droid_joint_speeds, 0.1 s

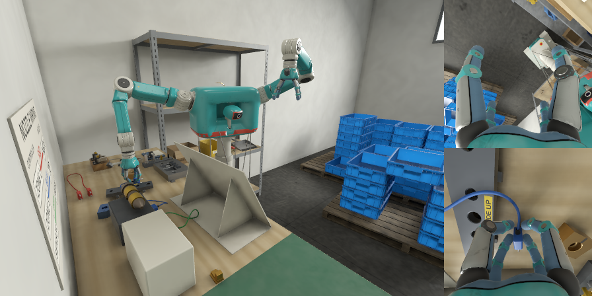R joints 52 109 -104 108 96 -36 -144, 223 -598 31, 0 0 -100, -86 51 0, 23, tips 0 -18 123, 17 0 123, 0 19 123, -19 0 123. L joints 108 44 -67 78 -69 108 -28, 466 130 433, 0 0 -100, 0 -100 0, 126, tips 0 73 123, 73 0 123, 0 -73 123, -73 0 123. Torso joints 533. Base. Camera 1299 -544 510, -88 36 -30, 38 92 -1

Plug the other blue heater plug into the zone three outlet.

[0.02, 0.05, 0.03, 0.04, 0.01, -0.05, -0.01, 0.80, 0.000, 0.013, -0.012, -0.021, 0.000, -0.005, 0.000, 0.000, 0.000, 0.000, 0.000, 0.000, 0.00, 0.00, 0.00, 0.00, 0.00, 0.00, 0.00, 0.00, 0.000, 0.000, 0.000, 0.000, 0.000, 0.000, 0.000, 0.000, 0.000, 0.000, 0.000, 0.000, 0.000, 0.000, 0.000, 0.00]
